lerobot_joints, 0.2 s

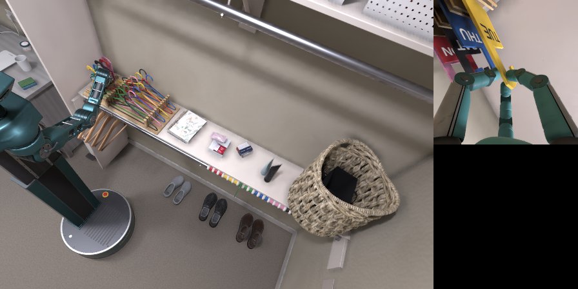R joints -104 54 63 17 -83 -78, -232 615 1187, -90 23 -37, -43 -43 79, 11, tips 0 -16 152, 8 4 152, -14 8 152. Torso joints 777. Base. Camera 862 -176 2320, -14 53 -83, 88 45 14
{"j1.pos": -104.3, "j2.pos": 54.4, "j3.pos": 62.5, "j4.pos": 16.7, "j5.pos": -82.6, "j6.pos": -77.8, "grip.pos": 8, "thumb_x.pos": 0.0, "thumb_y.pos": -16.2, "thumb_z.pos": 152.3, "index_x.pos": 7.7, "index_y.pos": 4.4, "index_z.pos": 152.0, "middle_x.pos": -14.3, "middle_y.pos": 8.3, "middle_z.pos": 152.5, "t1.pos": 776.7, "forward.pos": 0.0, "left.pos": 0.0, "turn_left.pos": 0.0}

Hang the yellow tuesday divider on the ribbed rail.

{"j1.pos": -104.9, "j2.pos": 51.9, "j3.pos": 75.7, "j4.pos": 16.8, "j5.pos": -93.2, "j6.pos": -74.3, "grip.pos": 0, "thumb_x.pos": 0.0, "thumb_y.pos": -13.6, "thumb_z.pos": 151.8, "index_x.pos": -4.9, "index_y.pos": -2.3, "index_z.pos": 144.2, "middle_x.pos": -11.6, "middle_y.pos": 6.4, "middle_z.pos": 151.3, "t1.pos": 776.7, "forward.pos": -0.2, "left.pos": 0.0, "turn_left.pos": 0.0}
